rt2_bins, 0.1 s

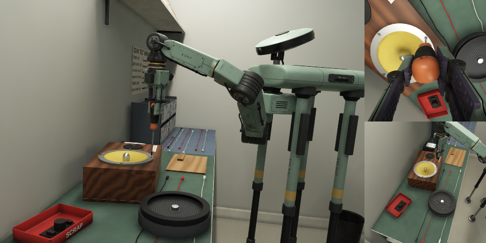R 694 83 323, 0 0 -100, -58 81 0, 31. Base. Camera 876 1234 462, -24 -96 -15, -97 24 7

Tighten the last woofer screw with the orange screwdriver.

0 129 128 128 128 128 171 255 128 128 128
